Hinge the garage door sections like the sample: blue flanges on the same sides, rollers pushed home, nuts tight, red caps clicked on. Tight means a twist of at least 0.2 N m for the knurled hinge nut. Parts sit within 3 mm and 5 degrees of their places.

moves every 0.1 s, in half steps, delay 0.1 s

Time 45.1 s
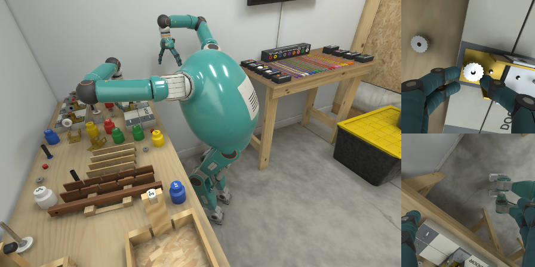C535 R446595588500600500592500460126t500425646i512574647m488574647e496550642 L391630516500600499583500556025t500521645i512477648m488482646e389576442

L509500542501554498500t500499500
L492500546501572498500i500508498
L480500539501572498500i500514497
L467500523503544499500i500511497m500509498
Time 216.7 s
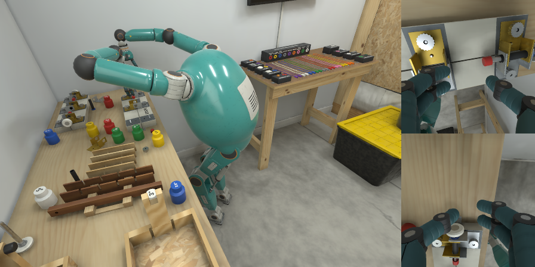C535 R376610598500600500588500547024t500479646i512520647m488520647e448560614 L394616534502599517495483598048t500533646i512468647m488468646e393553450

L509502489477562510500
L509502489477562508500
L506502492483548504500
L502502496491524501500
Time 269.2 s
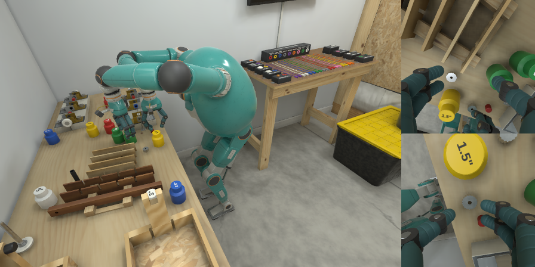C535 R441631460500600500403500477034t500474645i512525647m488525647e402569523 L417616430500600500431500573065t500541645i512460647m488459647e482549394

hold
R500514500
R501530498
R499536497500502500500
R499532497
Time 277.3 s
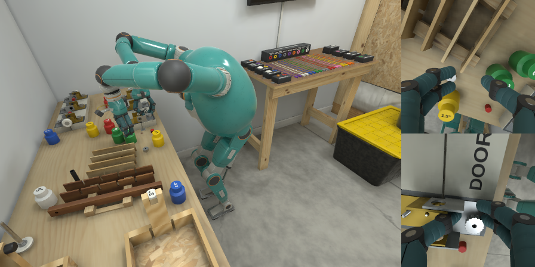C535 R422630491502600501590498544025t500482644i512519647m488530649e394553557 L417616431500600500431500573034t500526646i512475646m488475646e482549394

R522500462499570502500m500487497
R535498478497542503500i500493498m500488497
R542500509499506502500t500499500i500490498m500496499
R519500544500452500500i500496499m500501500e496496531
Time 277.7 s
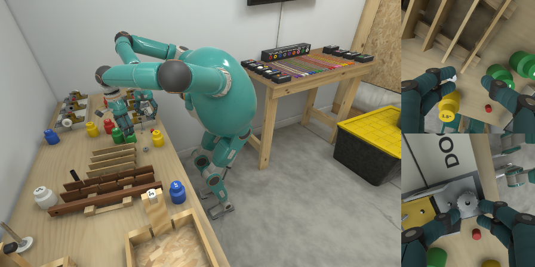C535 R428630487500600501599500516022t500479646i512519646m488517646e396551551 L417616430500600500431500573034t500526646i512475646m488475646e482549394

R488500562501416498500i500499500m500502501
R464502546501426498500i500501500
R456500506501460498500t500509498
R470500473502510501500
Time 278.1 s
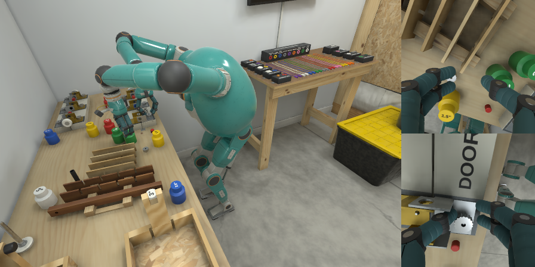C535 R422630495501600500581499559023t500479646i512519646m488520647e393553561 L417616431500600500431500573034t500526646i512475646m488475646e482549394

R495502459502552501500t500501500
R510500454499572502500t500499500
R520500463499572502500m500487497e514482460
R534498480497544501500m500489497e512480475
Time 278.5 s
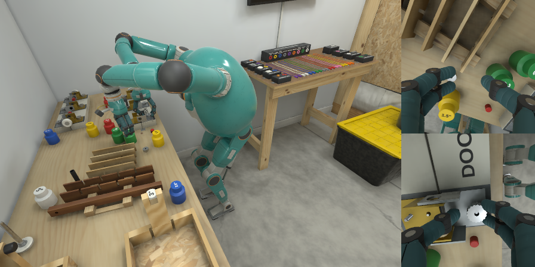C535 R424630488501600501598499519027t500480645i512527648m488522647e395552553 L417616431500600500432500573034t500526646i512475646m488475646e482549394

R542500509497504501500i500491498m500497499e508488492
R519502543498452499500i500496499e493500532
R488500562500416500500i500499500m500502501
R464502546503426499500t500506499
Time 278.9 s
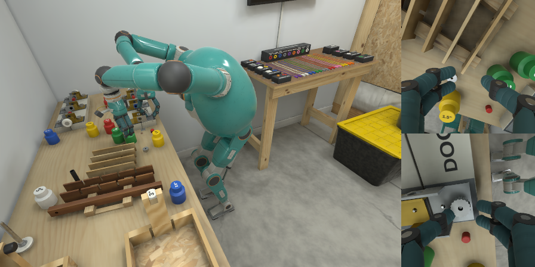C535 R426630495500600500586499551028t500474646i512519646m488519647e394551557 L417616430500600500431500573034t500526646i512475646m488475646e482549394

R456500506501462498500t500509498
R470500473500512500500t500505499
R493500458502552501500t500501500
R510500454499572502500m500494498
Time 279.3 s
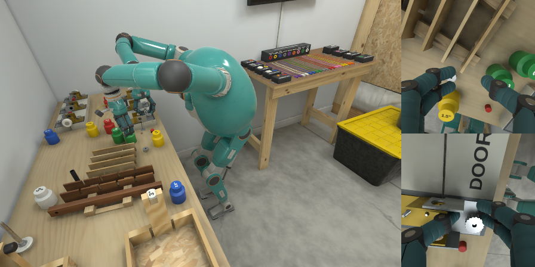C535 R422630491502600501590498544027t500481645i512519646m488530649e393553557 L417616431500600500432500573034t500526646i512475646m488475646e482549394

R520500461499572502500m500487497e516482457
R534500480497542501500t500499500m500489497e515482469
R542500509499504502500i500491498m500497499e508486492
R519500544500452500500i500496499m500501500e494500530
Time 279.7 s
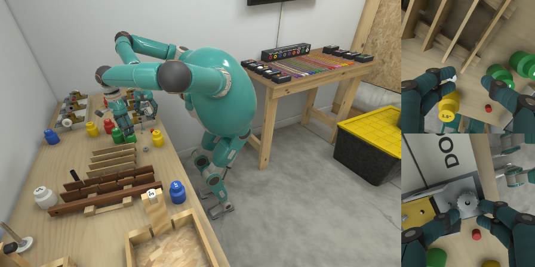C535 R429630488500600500598500521026t500476646i512519646m488518646e396550551 L417616430500600500431500573034t500526646i512475646m488475646e482550394

R488498562501416498500i500499500m500502501e483512562
R465502544501426498500t500507499e485518552
R456502506500460500500t500509498
R469500474500512500500
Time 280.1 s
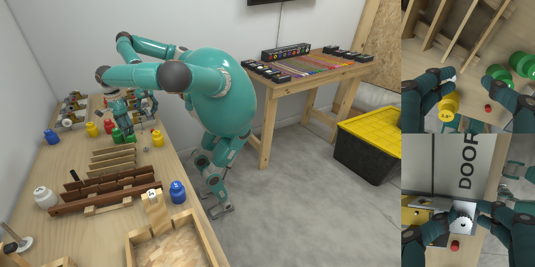C535 R422630495501600500581499559023t500479646i512519647m488520647e393553561 L417616431500600500431500573034t500526646i512475646m488475646e482549394

R493500460500552500500t500501500
R510500454499572502500t500499500
R521500459499572502500m500487497
R535500478497544501500m500488497
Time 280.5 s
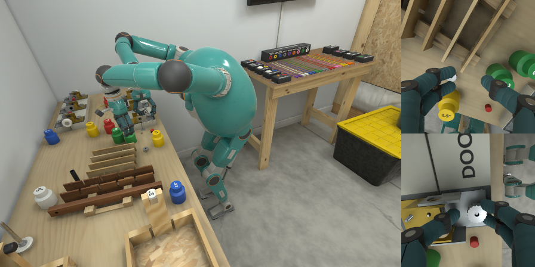C535 R425630487501600501599499515026t500480645i512525648m488520647e395552553 L417616431500600500431500573034t500526646i512475646m488475646e482549394

R541502510500504500500i500491498m500496499
R519500543500452500500i500496499m500501500e495498528
R488498560500416500500i500499500e486506559
R465502544501428498500t500507499
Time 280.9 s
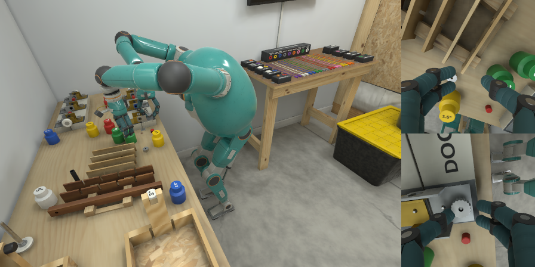C535 R426630495500600501586499551028t500474647i512519647m488519646e394551557 L417616430500600500431500573034t500526646i512475646m488475646e482549394

R455502510501456498500t500509498
R466500493500480500500
Rt500501500
Rt500499500m500499500
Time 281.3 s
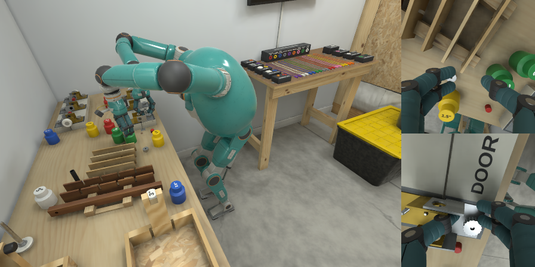C535 R421631494501600501578499562023t500481645i512519647m488521647e393554561 L417616430500600500431500573034t500526646i512475646m488475646e482549394

hold
R500500496500504500500m500497500
R502500479500530500500
R506500464500560500500
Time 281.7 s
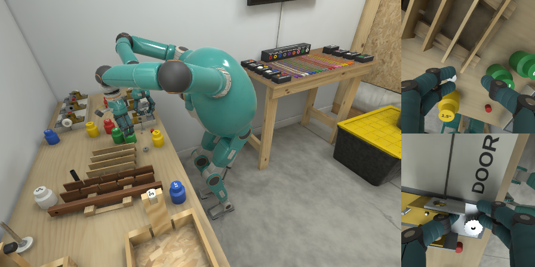C535 R421631493501600501583499555026t500480645i512519647m488525648e393554560 L417616431500600500431500573034t500526646i512475646m488475646e482549394

R515500454500574500500m500492499
R521500459499572502500m500486497
R534500480497542501500m500487497e514480471
R541500510500504500500i500491498m500497499
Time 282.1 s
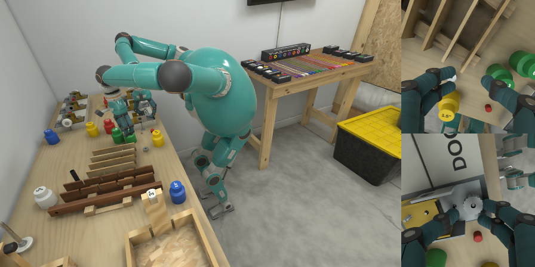C535 R426631487501600501599499514023t500479645i512522647m488517646e395551551 L417616430500600500431500573034t500526646i512475646m488475646e482549394

R519500544500452500500i500496499m500502500
R486500561500416500500i500499500
R465502544501426498500t500507499
R456502506501460498500t500510498i500501500
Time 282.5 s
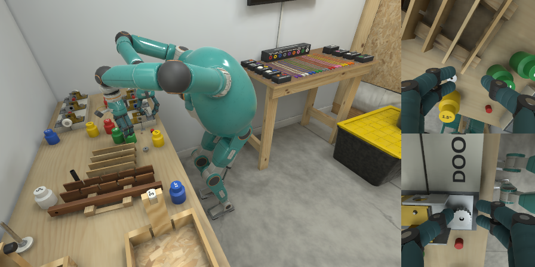C535 R423631495501600500582499558024t500478646i512519647m488519646e393553560 L417616431500600500431500573034t500526646i512475646m488475646e482549394

R470500473500512500500t500505499
R493500458500554500500t500501500e508492464
R512500455499572502500t500499500e515482454
R520500461499572502500m500488498e517482453
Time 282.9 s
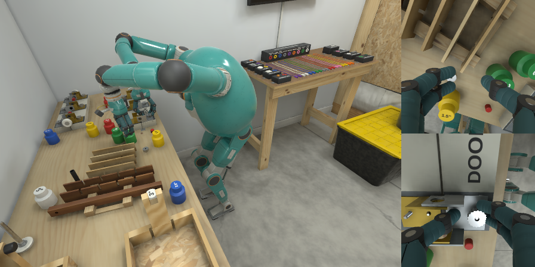C535 R423631490501600502595498531028t500481645i512525648m488527648e394552555 L417616431500600500432500573034t500526646i512475646m488475646e482549394

R534500480497542501500t500499500m500489498
R541500510500504500500i500491498m500497499
R519500543500452500500i500496499
R488500560500416500500i500499500
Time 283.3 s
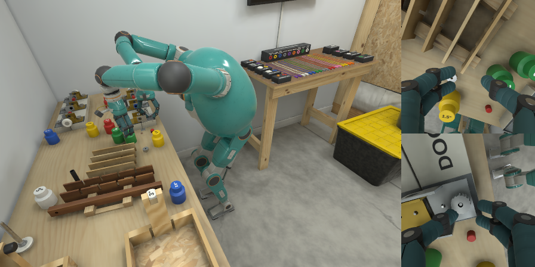C535 R428630491500600500593500537029t500472647i512519646m488518646e395551554 L417616430500600500431500573034t500526646i512475646m488475646e482549394

R464502546503428499500m500501500
R455502510501462498500t500510498m500501501
R469500474500512500500t500505499e502498490
R493500458500552500500t500501500
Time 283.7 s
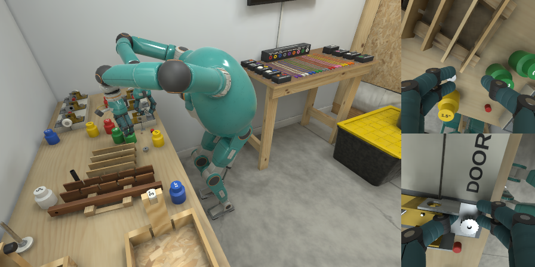C535 R421631493501600501587498550026t500481645i512519647m488528648e393554560 L417616431500600500432500573034t500526646i512475646m488475646e482549394

R513500453499572502500m500495499
R521500459499572502500m500487497
R537498474496542500500t500499500m500487497
R543500507500504500500i500492498m500495499
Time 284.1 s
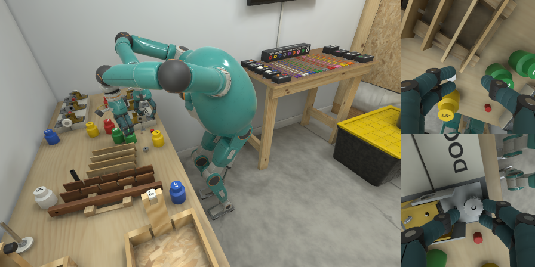C535 R426631487501600501599499514024t500480645i512523648m488519646e395551552 L417616430500600500431500573034t500526646i512475646m488475646e482549394

R519500543500452500500m500501500
R488500562500416500500i500499500e484512560
R464502546501428498500t500507498e486514555
R456502508501462498500t500510498m500501500
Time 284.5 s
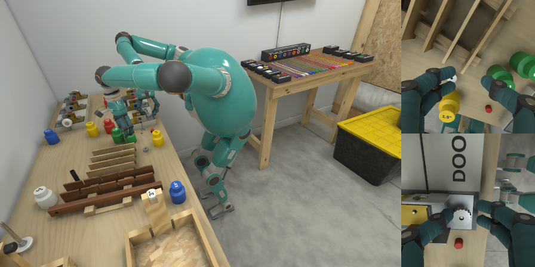C535 R425631495501600500584499555026t500476646i512519647m488519646e393553560 L417616431500600500431500573034t500526646i512475646m488475646e482549394

R469502474500510500500t500505499
R493500458502552501500t500501500
R512498455499572502500t500499500m500495499
R518498462499564502500m500487498
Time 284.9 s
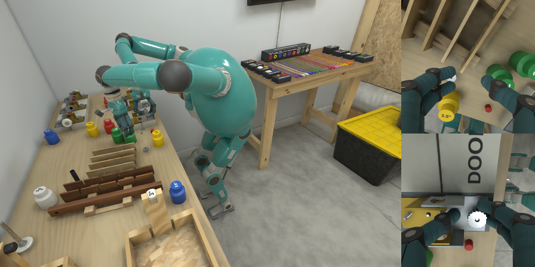C535 R423631489501600502597498526028t500480645i512526648m488525647e394553555 L417616431500600500432500573034t500526646i512475646m488475646e482549394

R514498486496502500500m500488497
R508500518498434499500i500491497m500496499e496500520
R503502525500410500500i500491497m500501500e493506521
R501504513500418500500i500492497m500502501
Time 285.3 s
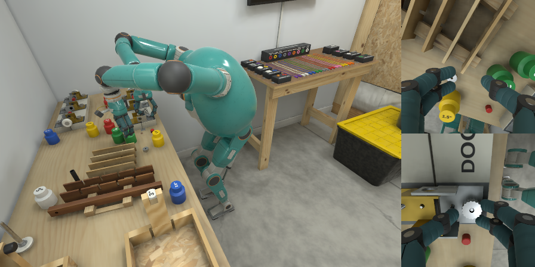C535 R425631490501600501578499563023t500478645i512519646m488519646e394553555 L417616430500600500431500573034t500526646i512475646m488475646e482550394

R500504504500450500500
Ri500500501
R501500498i500502501
Ri500503501
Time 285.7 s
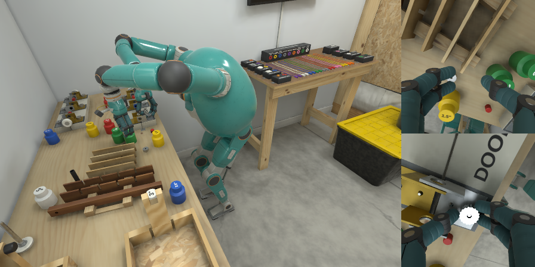C535 R425631491501600501568499574022t500479645i512518646m488520647e393555556 L417616430500600500431500573034t500526646i512475646m488475646e482550394

Rt500503500i500497500m500496500
Rt500504500m500495500
R501500498t500504500m500495500
Rt500501500i500501500m500499499
Rt500516493i500488495m500487494
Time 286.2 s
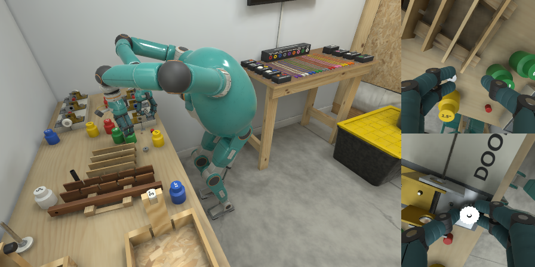C535 R425632490501600501568499573014t500484644i512515646m488516646e393555556 L417616430500600500431500573034t500526646i512475646m488475646e482550394

Rt500531483i500476489m500474488
Rt500540472i500467482m500466481
Rt500538473m500467482
R501498498500502500500t500538474i500468483m500467482
R501498498500514500500
R500498500500528500500
R500498500500536500500
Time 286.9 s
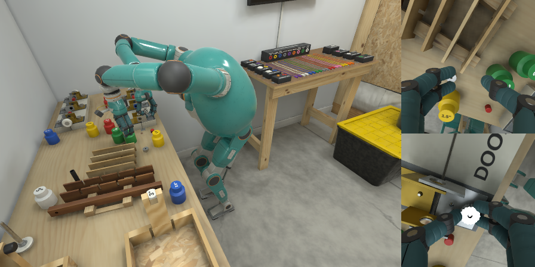C535 R425632490501600501573498569014t500485644i512515645m488516646e393555555 L417616430500600500431500573034t500526646i512475646m488475646e482550394

R500498500500538500500
R500498500499538502500
R500498500499536502500
R500498500500528500500
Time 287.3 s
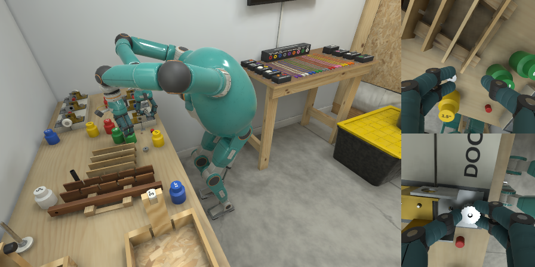C535 R425632490501600501588499547013t500485644i512515646m488515646e394553555 L417616430500600500431500573034t500526646i512475646m488475646e482550394

R500498500500518500500
R500498500500514500500
R500498500500514500500
R500498500499514502500
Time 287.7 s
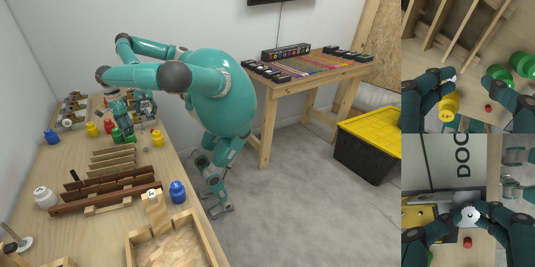C535 R425632490502600501594498535013t500485644i512515646m488515646e394553555 L417616430500600500431500573034t500526646i512475646m488475646e482550394

R500498500499514502500
R500498500500514500500
R500500500500500500500
hold
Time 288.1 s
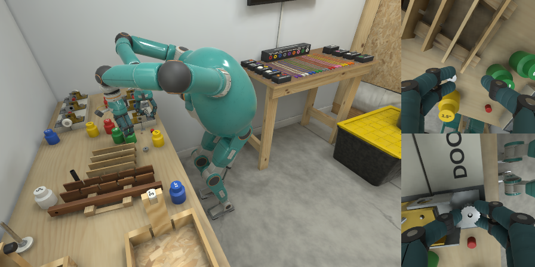C535 R425632490502600501596498527013t500485644i512515646m488515646e394553555 L417616430500600500431500573034t500526646i512475646m488475646e482550394

hold
hold
hold
Rt500534478i500470484m500470485 L521516502500510500500
Rt500517492i500486494m500486494 L542534504500520500500
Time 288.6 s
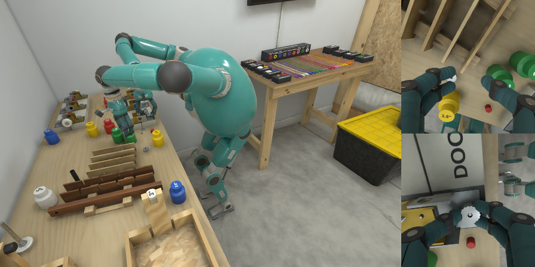C535 R425632490501600501595498530013t500485644i512515646m488515646e394553555 L420618431500600500435500576034t500526646i512475646m488475646e483550393

Rt500499500i500500501m500500501 L554546505500526500500
R500494500t500498500i500502500m500502500 L554548505500528500500
R500468500t500498500i500503500m500503500 L545548506500526500500
R497440503498500499500t500498499m500502499 L531542504500518500500
